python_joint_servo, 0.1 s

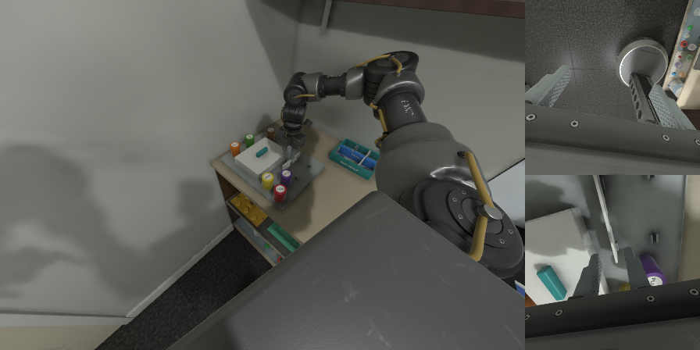R joints 100 54 -116 90 -72 6 25, 518 -458 98, 0 0 -100, -98 -20 0, 32. L joints 164 -14 128 139 28 38 148, 305 391 368, 0 0 -100, 0 -100 0, 110. Torso joints 791. Base. Head -34 50. Camera 114 -44 633, 53 -36 -77, -56 -83 0
right.servo_j([1.739, 0.941, -2.031, 1.577, -1.250, 0.097, 0.430])
right.gripper.move(0.032)
left.servo_j([2.856, -0.241, 2.232, 2.421, 0.481, 0.670, 2.578])
left.gripper.move(0.110)
torso.move(0.791)
base.move(0.000, 0.000, 0.000)
head.move(-0.598, 0.872)

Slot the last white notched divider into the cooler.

right.servo_j([1.689, 0.936, -2.034, 1.553, -1.207, 0.077, 0.415])
left.servo_j([2.856, -0.243, 2.234, 2.421, 0.482, 0.671, 2.581])
